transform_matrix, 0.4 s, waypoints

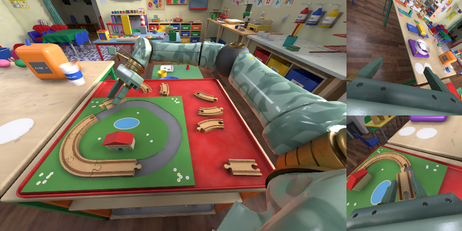R 694 -111 812, -4 80 -60, 100 4 -1, 39. L 398 466 1025, 82 27 -50, 47 -83 32, 110. Base. Head -40 45. Camera 288 -53 1066, 54 -46 -70, -65 -76 0
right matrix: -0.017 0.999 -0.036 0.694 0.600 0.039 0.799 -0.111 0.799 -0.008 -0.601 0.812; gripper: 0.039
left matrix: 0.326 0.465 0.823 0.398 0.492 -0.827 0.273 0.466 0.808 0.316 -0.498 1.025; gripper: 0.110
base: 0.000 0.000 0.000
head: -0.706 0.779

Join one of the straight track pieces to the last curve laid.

right matrix: -0.068 0.993 -0.092 0.706 0.598 0.114 0.794 -0.066 0.799 -0.001 -0.601 0.794; gripper: 0.029
left matrix: 0.327 0.465 0.823 0.398 0.491 -0.827 0.273 0.467 0.808 0.315 -0.499 1.024
base: 0.000 0.000 0.001
